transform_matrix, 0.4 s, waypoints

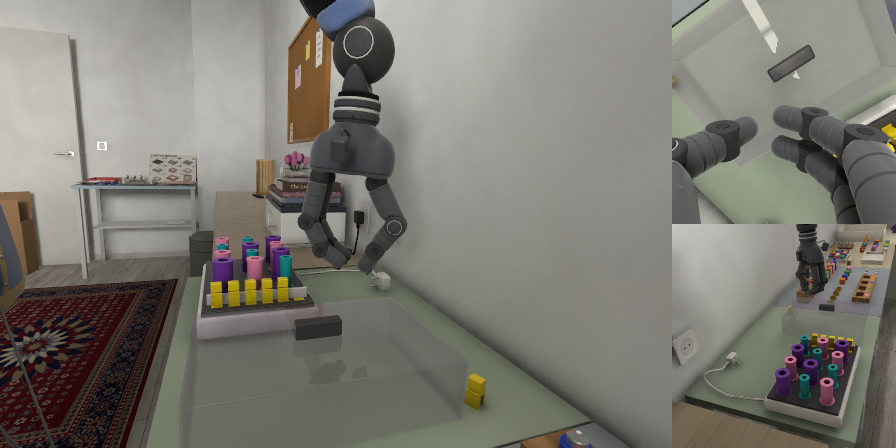R 717 -307 167, -7 1 -100, -81 58 6, 13, tips 0 -36 172, 15 -1 170, -15 -1 170. Base. Camera 556 -750 301, 32 93 -18, 95 -32 4
matrix: -0.579 -0.813 -0.070 0.717 -0.815 0.579 0.010 -0.307 0.033 0.063 -0.997 0.167; gripper: 0.013; thumb: 0.000 -0.036 0.172; index: 0.015 -0.001 0.170; middle: -0.015 -0.001 0.170
base: 0.000 0.000 0.000

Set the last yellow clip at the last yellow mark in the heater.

matrix: -0.879 -0.469 -0.086 0.772 -0.471 0.882 0.007 -0.345 0.073 0.047 -0.996 0.153; thumb: 0.000 -0.036 0.173
